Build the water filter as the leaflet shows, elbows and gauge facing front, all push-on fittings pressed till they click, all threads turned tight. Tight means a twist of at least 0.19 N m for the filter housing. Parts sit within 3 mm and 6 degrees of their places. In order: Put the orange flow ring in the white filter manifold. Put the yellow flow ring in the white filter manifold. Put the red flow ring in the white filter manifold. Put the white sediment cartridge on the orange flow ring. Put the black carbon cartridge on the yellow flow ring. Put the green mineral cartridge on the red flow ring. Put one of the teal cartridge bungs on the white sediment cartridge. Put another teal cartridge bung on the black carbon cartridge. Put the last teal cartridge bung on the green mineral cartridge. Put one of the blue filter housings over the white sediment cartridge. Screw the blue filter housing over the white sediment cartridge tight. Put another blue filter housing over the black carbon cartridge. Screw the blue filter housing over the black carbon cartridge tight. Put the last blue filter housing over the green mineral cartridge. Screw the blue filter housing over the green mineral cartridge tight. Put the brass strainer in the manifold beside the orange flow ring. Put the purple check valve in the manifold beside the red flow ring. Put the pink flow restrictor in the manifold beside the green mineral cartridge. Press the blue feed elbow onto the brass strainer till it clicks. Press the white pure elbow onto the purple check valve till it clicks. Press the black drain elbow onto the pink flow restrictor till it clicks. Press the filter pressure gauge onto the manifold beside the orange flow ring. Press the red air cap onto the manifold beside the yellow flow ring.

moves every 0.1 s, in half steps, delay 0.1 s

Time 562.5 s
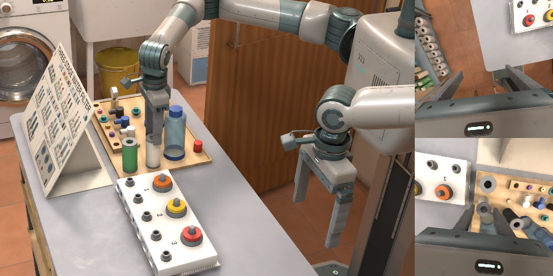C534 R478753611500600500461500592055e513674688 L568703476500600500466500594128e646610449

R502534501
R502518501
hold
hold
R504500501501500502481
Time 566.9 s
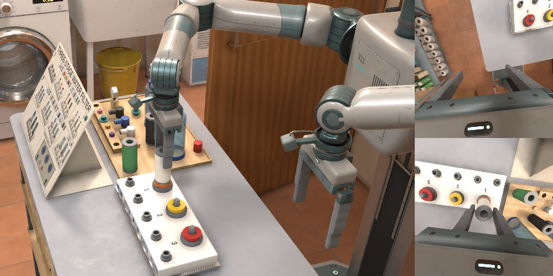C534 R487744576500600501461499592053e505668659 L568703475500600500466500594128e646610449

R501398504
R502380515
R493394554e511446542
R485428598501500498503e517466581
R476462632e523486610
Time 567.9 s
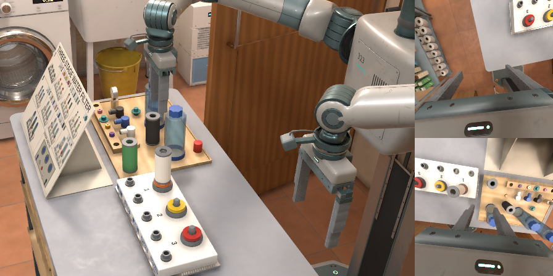C534 R480719612500600500461500592056e516658693 L568703476500600500466500594128e646610449

R477524637e545524591
R478556623e541536578
R485594591e530546556
R490616557e516550531
R497614526e506544514
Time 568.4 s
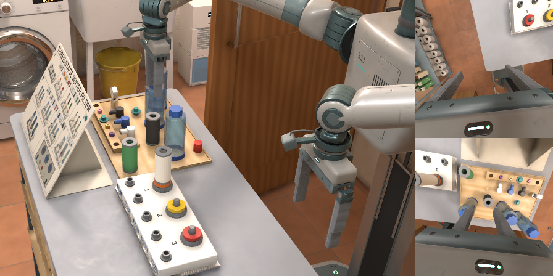C534 R476727638500600500461500592056e523663708 L568703476500600500466500594128e645610449

R499594510
R501558502
hold
hold
hold
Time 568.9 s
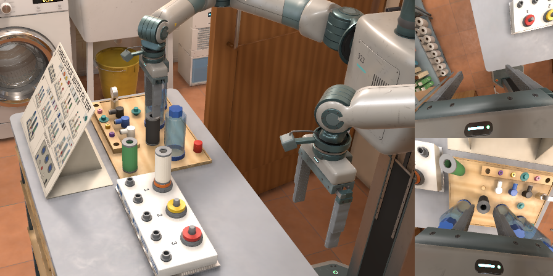C534 R475746641500600500461500592056e524670710 L568703476500600500466500594128e645610449

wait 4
R502498499
hold
hold
hold
R502514501
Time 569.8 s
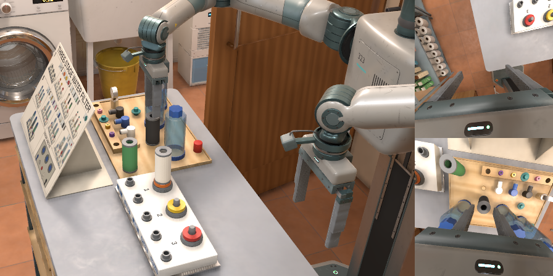C534 R475746641500600500461500592056e524670710 L568703476500600500466500594128e645610449

R504534501
R504550501
R504556501
R502548501
R504536501498500499500
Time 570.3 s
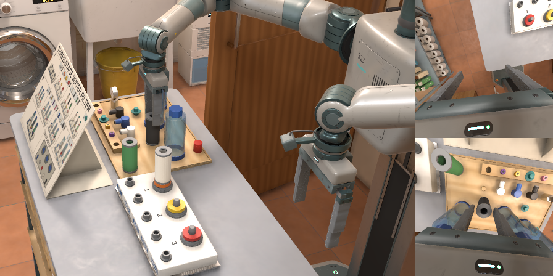C534 R475755641500600500461500592056e524675709 L568703476500600500466500594128e645610449

hold
R504506501
hold
R502498501500500500480
hold
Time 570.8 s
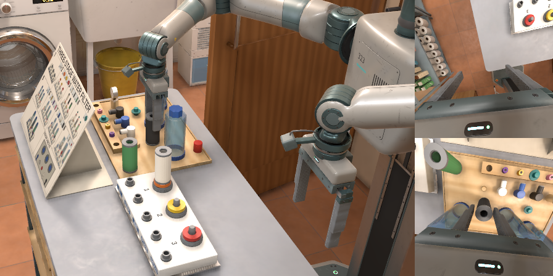C534 R475758641500600499461501592045e524676710 L568703476500600500466500594128e645610449

hold
hold
R502498501499500502492
hold
hold
hold
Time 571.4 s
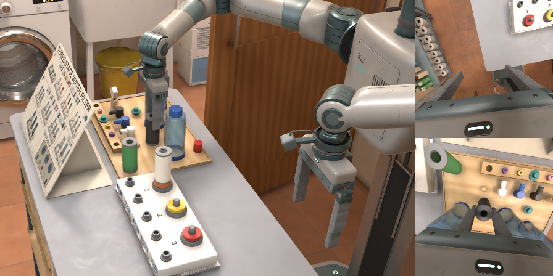C534 R475758641500600499461501592044e524676710 L568703476500600500466500594128e645610449

R500472494
R497442482
R491412456
R486398432
R481392410e455448421
